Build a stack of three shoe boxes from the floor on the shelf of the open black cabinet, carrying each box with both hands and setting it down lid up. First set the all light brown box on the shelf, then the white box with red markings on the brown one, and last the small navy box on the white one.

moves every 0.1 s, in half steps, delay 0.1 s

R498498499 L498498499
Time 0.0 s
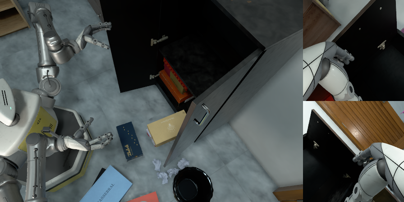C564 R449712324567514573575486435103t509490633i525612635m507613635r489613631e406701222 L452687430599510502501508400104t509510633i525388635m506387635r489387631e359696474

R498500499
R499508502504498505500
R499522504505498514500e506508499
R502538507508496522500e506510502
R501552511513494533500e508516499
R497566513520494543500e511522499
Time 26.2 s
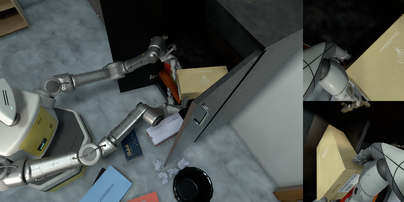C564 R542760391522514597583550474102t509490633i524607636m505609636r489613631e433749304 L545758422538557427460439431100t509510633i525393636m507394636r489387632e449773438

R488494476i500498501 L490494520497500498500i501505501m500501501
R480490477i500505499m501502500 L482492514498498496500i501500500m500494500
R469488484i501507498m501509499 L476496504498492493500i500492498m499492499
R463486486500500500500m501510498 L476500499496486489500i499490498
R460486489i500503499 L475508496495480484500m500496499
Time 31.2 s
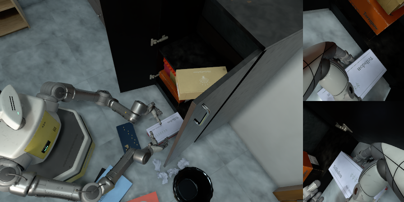C564 R520848356506538592585546475103t509490633i525613635m506612635r489613631e428795262 L523844388567559456499441419104t509510633i525389635m507387636r489387632e418838422

R500538500e500544503 L500540500e500544500
R498532499e501538498 L500532500e503542500
R498516499e502524497 L500514500e504528501
hold
hold
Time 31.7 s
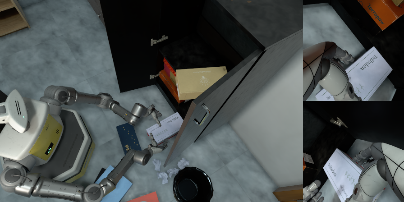C564 R520854356506538592585546475103t509490633i525613635m506612635r489613631e428802262 L523851388567559456499441419104t509510633i525389635m507387636r489387632e419846423

hold
hold
L498500499
R502508504496502502500 L494512498501498498500
R508522509491504505500 L488530496501498496500
R513536513488506509500 L485548496501496493500
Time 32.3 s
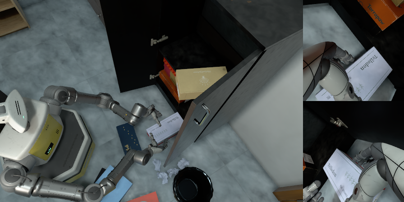C564 R521856357507540591585546474103t509490633i525613635m506612635r489613631e429802265 L522853388568559456499441419104t509510633i525389635m507387636r489387632e417848422

R515544514485508509500 L484560498501494493500
R510552510487506507500 L485564496499496494500
R507552508490504503500 L490562497501498496500
R505550504494504501500 L494558498
R500546503497502500500 L497552498
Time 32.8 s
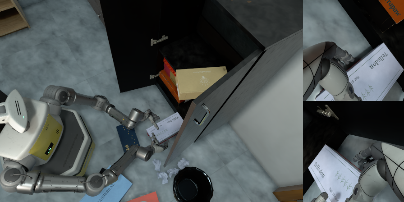C564 R524869359508549587581548465103t509490633i525613635m506612635r489613631e429804278 L519868387572556459499442419104t509510633i525389635m507387636r489387632e407854420

R500540500 L498544499
R498536499 L499540502
R498528499 L499534502
R497524500 L500528500
R496516505 L504516495
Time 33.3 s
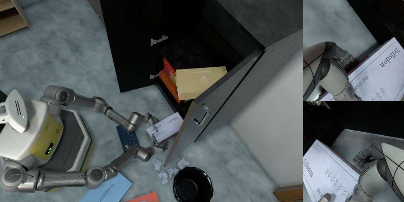C564 R524879359508549587580548465103t509490633i525613635m506612635r489613631e427809286 L519880387572556459499442419104t509510633i525389635m507387636r489387632e404856419

R491506511 L507504488
R488498516 L511496483
R486498522 L512498479
R486498522 L513498477
R487498520 L512496479
